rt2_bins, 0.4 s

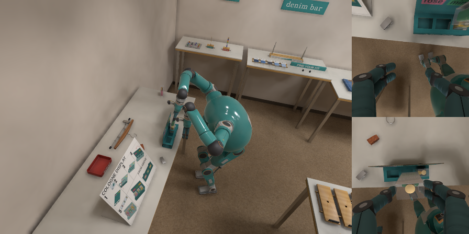R 423 97 241, 14 -16 -98, -30 -95 11, 53, tips 0 -36 145, 12 34 147, -12 34 147. L 355 249 214, 0 0 -100, -31 -95 0, 61, tips 0 40 146, 12 -38 147, -12 -38 147. Base. Camera 581 1285 1307, -10 -74 -67, -99 9 6

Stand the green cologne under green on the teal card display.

0 135 130 79 128 128 128 177 128 128 128 128 128 128 128 128 128 128 128 128 128 128 128 130 128 128 128 128 128 128 128 128 128 128 128 128
